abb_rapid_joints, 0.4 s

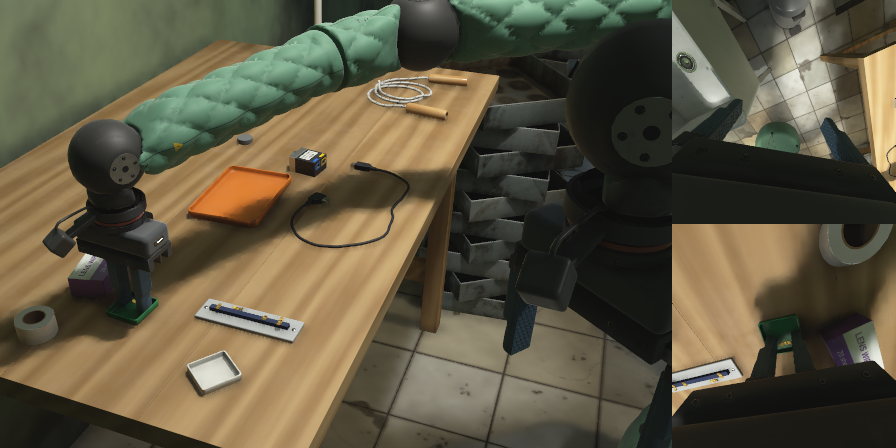R joints 85 30 -92 41 -89 83 -23, 1059 -425 775, 0 0 -100, 56 -83 0, 21. L joints 98 32 -88 84 95 -97 52, 890 130 1003, 0 0 -100, 0 -100 0, 110. Torso joints 543. Camera 1225 347 1356, -45 -72 -53, -85 52 1
T_ROB_R: MoveAbsJ [85.2,30.4,-92.3,41.5,-89.3,83.2,-23.2], vmax, fine, tool0;
T_ROB_R: g_MoveTo 21.2;
T_ROB_L: MoveAbsJ [97.6,32.2,-87.6,84.0,95.2,-96.7,52.2], vmax, fine, tool0;
T_ROB_L: g_MoveTo 110.0;
Set_torso [543.2];

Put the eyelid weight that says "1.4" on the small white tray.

T_ROB_R: MoveAbsJ [86.6,33.2,-92.2,48.9,-89.4,84.6,-19.8], vmax, fine, tool0;
T_ROB_R: g_MoveTo 16.3;
